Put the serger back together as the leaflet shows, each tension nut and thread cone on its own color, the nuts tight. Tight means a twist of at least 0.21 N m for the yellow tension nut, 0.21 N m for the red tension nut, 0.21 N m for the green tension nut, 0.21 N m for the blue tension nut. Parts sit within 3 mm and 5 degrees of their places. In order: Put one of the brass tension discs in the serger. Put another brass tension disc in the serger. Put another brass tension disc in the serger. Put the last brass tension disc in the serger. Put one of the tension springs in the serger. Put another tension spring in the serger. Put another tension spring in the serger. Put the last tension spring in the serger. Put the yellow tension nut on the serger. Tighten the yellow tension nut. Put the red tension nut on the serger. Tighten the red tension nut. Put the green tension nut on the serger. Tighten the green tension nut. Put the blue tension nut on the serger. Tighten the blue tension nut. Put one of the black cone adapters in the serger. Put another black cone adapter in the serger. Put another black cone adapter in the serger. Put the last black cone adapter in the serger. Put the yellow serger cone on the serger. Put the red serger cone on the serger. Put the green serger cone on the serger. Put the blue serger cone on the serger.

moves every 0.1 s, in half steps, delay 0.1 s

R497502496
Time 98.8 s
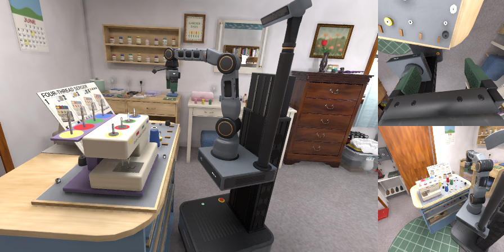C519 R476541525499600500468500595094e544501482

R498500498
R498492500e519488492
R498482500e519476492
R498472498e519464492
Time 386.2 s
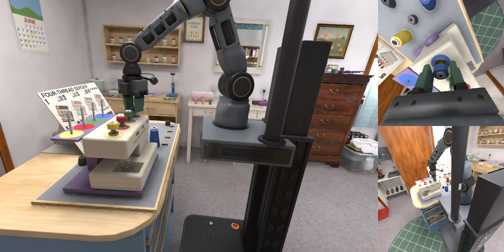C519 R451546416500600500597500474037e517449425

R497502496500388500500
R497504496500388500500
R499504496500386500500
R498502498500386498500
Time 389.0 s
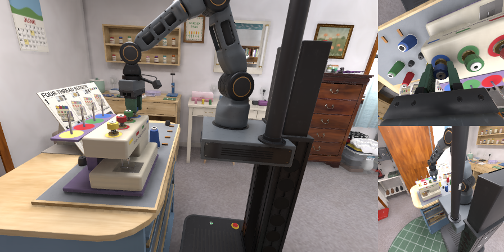C519 R451546416500600500462500407027e517449425

R499502496500616500500
R497502496502614500500
R497502496502614500500
R497502496502614500500
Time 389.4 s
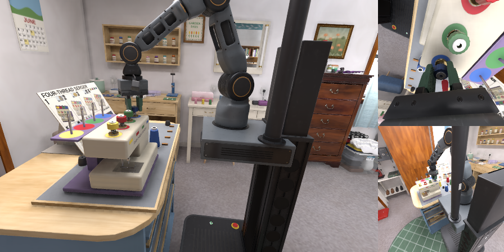C519 R451546416500600500406500465027e517449425

R497502496502616500500
R497502496502614500500
R497502496502612500500
R497502496502614500500
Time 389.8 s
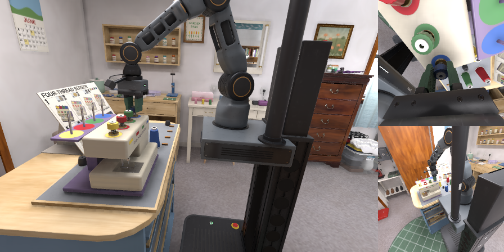C519 R451546416500600500411500546027e517449425

R497502496502614500500
R497502496502614500500
R497502496502614500500
R497502496502614500500
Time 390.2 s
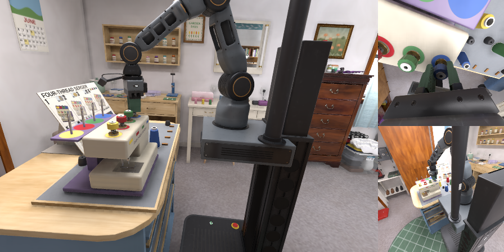C519 R451546416500600500464500593027e517449425

R497502496502614500500
R497502496502614500500
R497502496502614500500
R497502496502614498500
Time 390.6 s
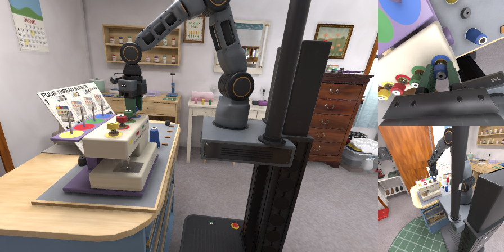C519 R451546416500600500554500584027e517449425

R497502496502612498500
R497502496502614500500
R497502496502614500500
R497502496502614498500
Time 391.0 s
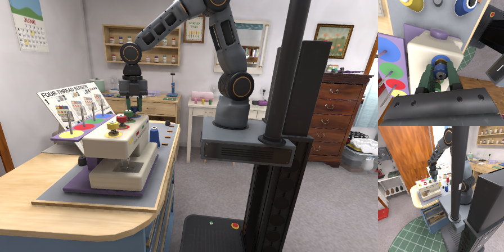C519 R451546416500600500599500517027e517449425

R497502496502614498500
R497502496500616500500
R497502496500614500500
R497502496500606500510
